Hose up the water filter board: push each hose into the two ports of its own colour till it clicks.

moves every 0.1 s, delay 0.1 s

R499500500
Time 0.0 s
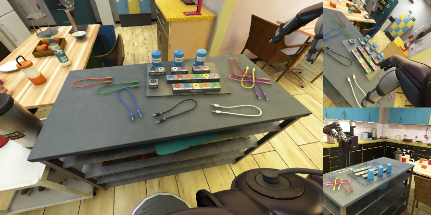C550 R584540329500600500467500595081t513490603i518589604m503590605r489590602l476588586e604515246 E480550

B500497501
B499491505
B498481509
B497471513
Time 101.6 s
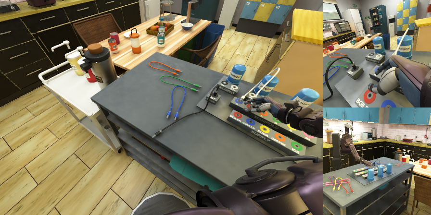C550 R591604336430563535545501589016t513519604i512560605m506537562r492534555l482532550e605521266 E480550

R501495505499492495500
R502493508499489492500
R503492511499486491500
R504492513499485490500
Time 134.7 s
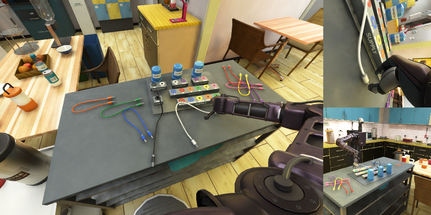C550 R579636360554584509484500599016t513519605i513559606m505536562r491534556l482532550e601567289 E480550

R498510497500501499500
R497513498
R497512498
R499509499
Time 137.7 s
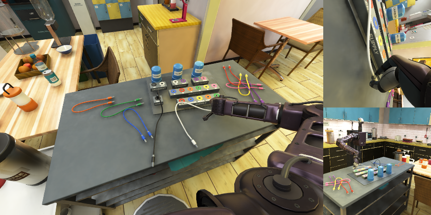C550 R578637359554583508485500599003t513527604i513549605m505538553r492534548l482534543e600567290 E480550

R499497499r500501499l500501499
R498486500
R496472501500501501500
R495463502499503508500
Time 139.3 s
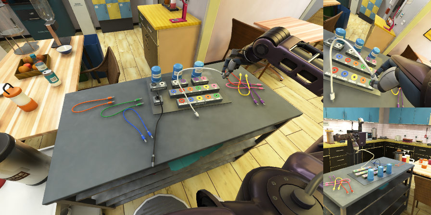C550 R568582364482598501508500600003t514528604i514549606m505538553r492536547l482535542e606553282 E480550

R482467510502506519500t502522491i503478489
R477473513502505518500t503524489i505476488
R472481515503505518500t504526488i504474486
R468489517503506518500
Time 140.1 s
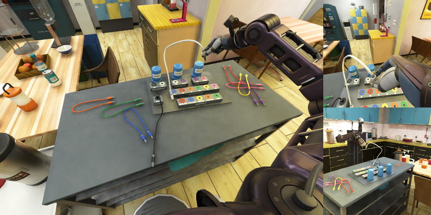C550 R543567379433572517525500597002t513528604i514548605m505538553r492536547l482535542e599557293 E480550

R462501519505506515500
R456501522503506509500
R452500524501507503500e467509532
R449499526501508501500t504524489i504477488e460504535
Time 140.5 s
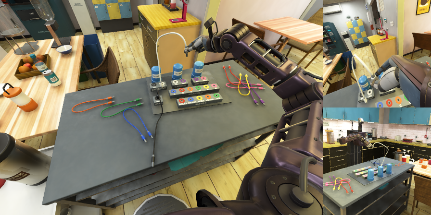C550 R527568388425561525532501595002t513528604i514548605m505538553r492536547l482535542e593561300 E480550

R450499526501508500500t504526488i505474487e456503533
R450499525500508500500
R451500525500509500500i505474486
R453505524501509499500
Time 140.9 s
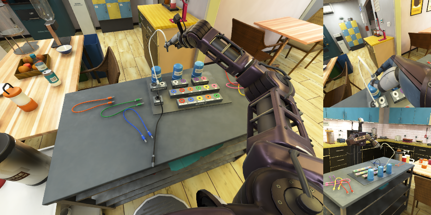C550 R505568401428561535544501590002t513529604i513549606m505538553r492536547l482535542e569563317 E480550

R456512522501508499500
R467524515501507500500
R480533509500506500500
R491537504500505500500t504523490i505477489
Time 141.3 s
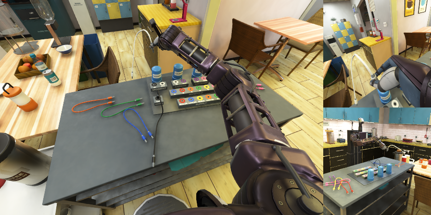C550 R491575408432561541552500585002t513529604i513549605m505538553r492536547l482535542e556565322 E480550

R497538501t503515495i503484494e495516498
R502541500501502500500t502511496i502488495e501517496
R509543501
R520542505t500512496
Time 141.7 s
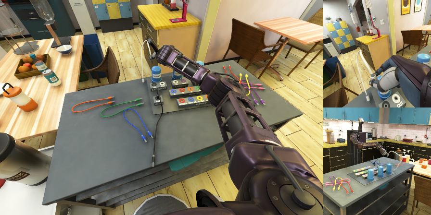C550 R491592410434561544556500583003t515528604i513549606m505538553r492536547l482535542e552572321 E480550

R529540509t499512496
R529541509
R523543506
R513540503
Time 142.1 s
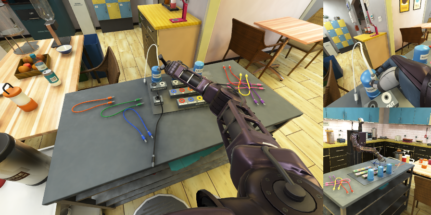C550 R502611413434561544556500583003t515528604i513549605m505538553r492536547l482535542e554580318 E480550

R506533500
R502524499
R500514499
R499506499
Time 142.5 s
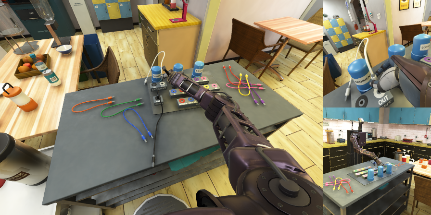C550 R505624414434561544556500583003t515528604i513549605m505538553r492536547l482535542e552586316 E480550

hold
hold
hold
hold
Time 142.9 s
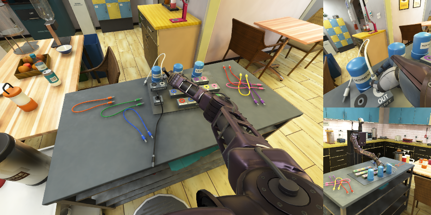C550 R504625414434561544556500583003t515528604i513549605m505538553r492536547l482535542e551587316 E480550

hold
R500498498
hold
hold
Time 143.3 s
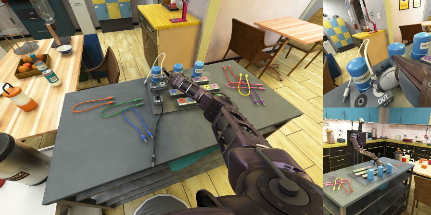C550 R505624414434561544556500583003t515528604i513549605m505538553r492536547l482535542e551587316 E480550

Rt498512496
hold
hold
R500501497
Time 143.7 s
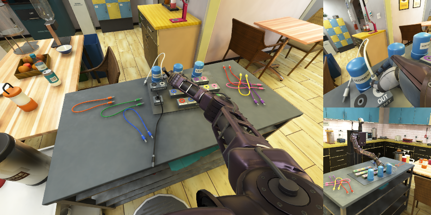C550 R505624414434561544556500583003t513528604i513549605m505538553r492536547l482535542e551587316 E480550

R500503497500500501500
R500506497499500503500
R500508497499500504500e500500500
R500507497499500504500
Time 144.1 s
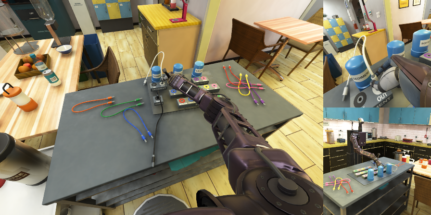C550 R505627413432559544556502583003t513528604i513549605m505538553r492536547l482535542e551588316 E480550

R500505498500500503500
R500504498500500502500
R499503498
R500504498t501515495i503484494
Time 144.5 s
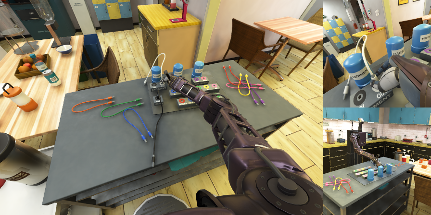C550 R505629413430556544555505583003t513528604i513549605m505538553r492536547l482535542e551588316 E480550

R500505499499500499500t501518494i503482493
R500506499497500495500t501520492i504479491
R499506499495499492500t500522491i504477489
R499506498495500493500t500524489i505474487
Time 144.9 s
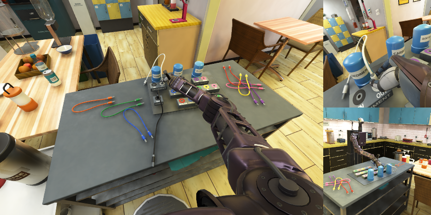C550 R505629414432560542555505583002t515529604i513549605m505538553r492536547l482535542e550587316 E480550

R500506498497500496500t500525489i506473486
hold
Rt499524489
hold
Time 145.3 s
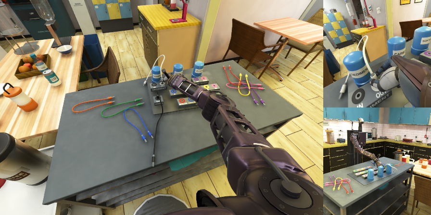C550 R505629414434564540555505583001t516529604i513549605m505538553r492536547l482535542e549585317 E480550

hold
hold
R500501498
R499497498
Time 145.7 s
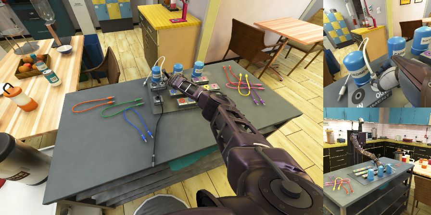C550 R505629414434564540555505583001t516530604i513549605m505538553r492536547l482535542e549585317 E480550

R497495499
R496494499
Rt499517493i504479491
Rt498510497i503486495
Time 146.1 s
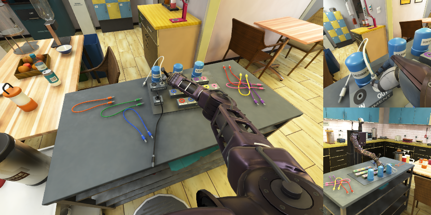C550 R503628413434564539555505583002t513529604i513549605m505538553r492536547l482535542e549585317 E480550

hold
Ri502486495
Rt501512496i501487495
hold
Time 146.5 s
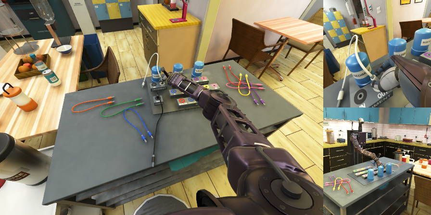C550 R504627413435564540555505583003t511527604i514548605m505538553r492536547l482535542e549585317 E480550

hold
R498499499
R496499500
R495500501t503513496
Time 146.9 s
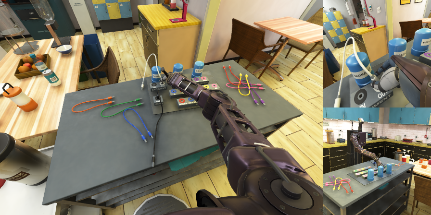C550 R503627413435564540555505583003t511528604i514548605m505538553r492536547l482535542e549584317 E480550

R495502500
R497502499
R500502499
R501502498
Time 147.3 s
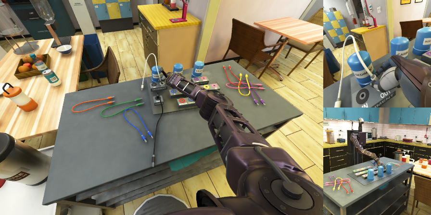C550 R502629414435564540555505583003t512527604i514548605m505538553r492536547l482535542e547585318 E480550

R502503498
R503502498498500502500
R504501498496500503500
R505501498495500503500
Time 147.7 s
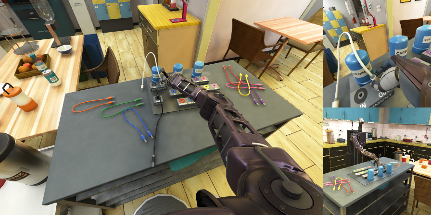C550 R503629414433564538555509583003t512527604i514549605m505538553r492536547l482535542e547585318 E480550

R505502497495500503500t503515495
R503501497496500502500t503517493i502484493
R502501498t503520492i502482492
Rt503522491i503479490
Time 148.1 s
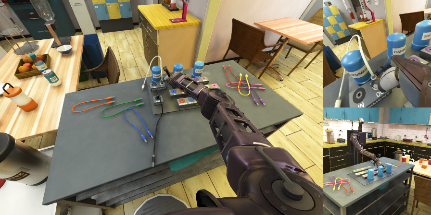C550 R505630413431563535555515582003t513528604i514549605m505538553r492536547l482535542e548584318 E480550

Rt504524489i503476488
Rt502526488i499473485
Rt503525488
Rt504526487
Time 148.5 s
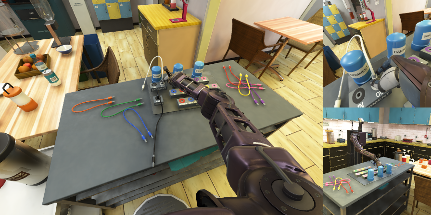C550 R505630413431563535555515582001t513529604i514549605m505538553r492536547l482535542e548583318 E480550

R500502497t505528486i505471484
R501503496501500501500
R501505496
R501508496
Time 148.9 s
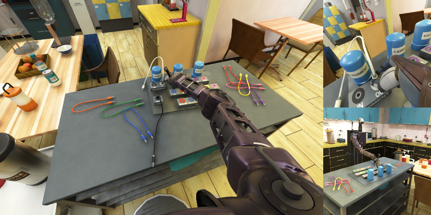C550 R505630413430562536555514583001t514530603i514549606m505538553r492536547l482535542e549584318 E480550

R499510496
R499512495
R499514495
R498516495t500527486i505469482
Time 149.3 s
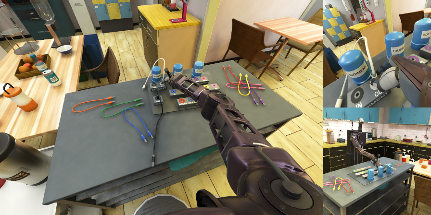C550 R505631414430561536555514583001t518530603i514550606m505538553r492536547l482535542e548585318 E480550

R498517495
R498518495
R500516495
hold
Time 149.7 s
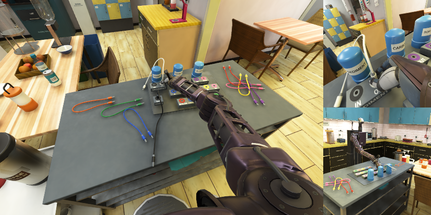C550 R505633414429561536554514583001t519530603i515550606m505538553r492536547l482535542e547586318 E480550

R500513496
hold
hold
hold
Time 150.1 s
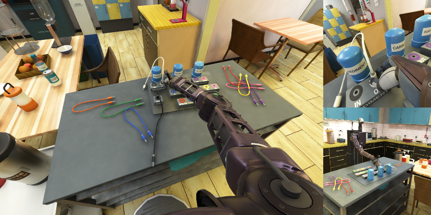C550 R505633414429561536554514583001t519530603i515550606m505538553r492536547l482535542e546586318 E480550

hold
hold
R499506496t497525488i504470483
R499501497t497523489i504472485
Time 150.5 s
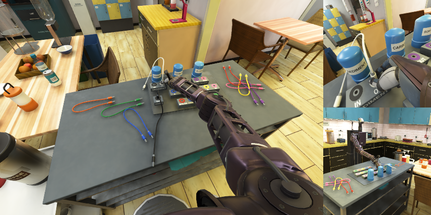C550 R505633414429561536554514583001t519530603i515550606m505538553r492536547l482535542e546586318 E480550

R499504498t497522490i504473486
R499507497t498521491i504474487
R500510497t498521491i504475488
R500513498t498520491
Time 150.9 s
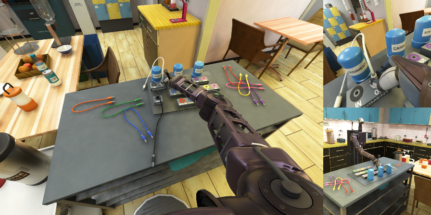C550 R505633414430561536554514583001t518530603i514550606m505538553r492536547l482535542e547586318 E480550

Rt498520492i504476489
Rt497520492
Ri503477489
hold
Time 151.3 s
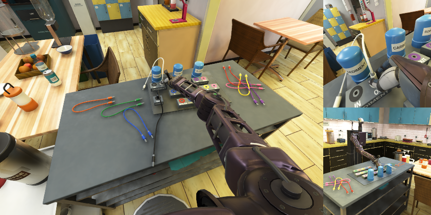C550 R505634414430561536554514583002t519529604i514549605m505538553r492536547l482535542e545586318 E480550

hold
R499505497
R498501497
R499503497
R499506497
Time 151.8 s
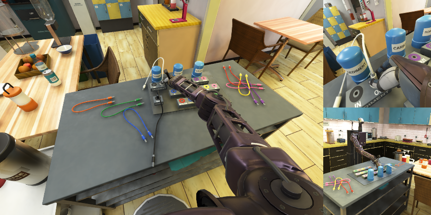C550 R505633414430562536555514583002t518529604i514548605m505538553r492536547l482535542e546585318 E480550

R499509498
R499511498
R500511498
hold
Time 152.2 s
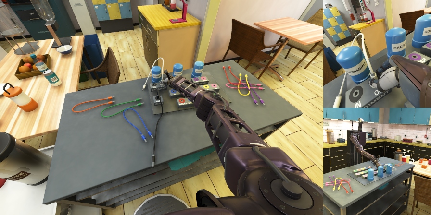C550 R505634414430561536554514583002t518529604i515548605m505538553r492536547l482535542e544586319 E480550

hold
R498505498
R498501498
R498503498
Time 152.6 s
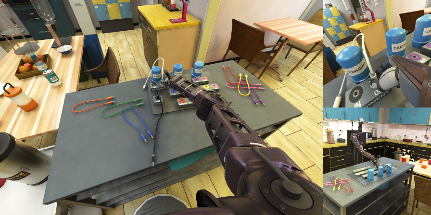C550 R505634414430562536555514583002t518529604i515548605m505538553r492536547l482535542e544586318 E480550

R499507498
R500510498
R500511499
R500511499
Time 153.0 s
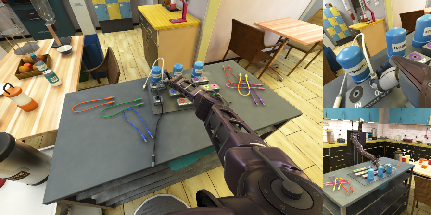C550 R505634415430561536554514583001t518529604i515547605m505538553r492536547l482535542e544586319 E480550

hold
Rt498520492i502481491
hold
R500508498
R499504498
R499499498
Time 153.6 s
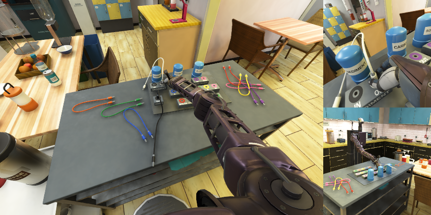C550 R505634415430561536554514583001t519529604i516546605m505538553r492536547l482535542e542586319 E480550

R499498499
hold
Rt500521491
hold
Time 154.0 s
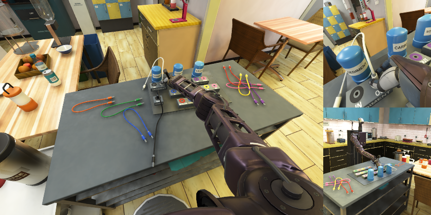C550 R504634414430562535554515583000t516530604i516545605m505538553r492536547l482535542e544585318 E480550

Rt501515494i500486493
Rt500505499i500495498
Rt500498500i500502500
Rt499496500i497505500
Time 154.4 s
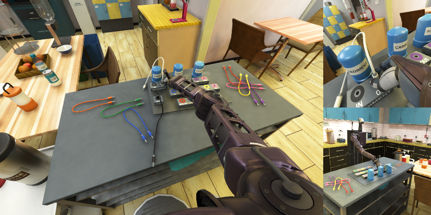C550 R504634414430562535554515583000t517530603i519544604m505538553r492536547l482535542e544585318 E480550

Rt499495500i499506500
hold
Rt500498500
R499499498t500499500
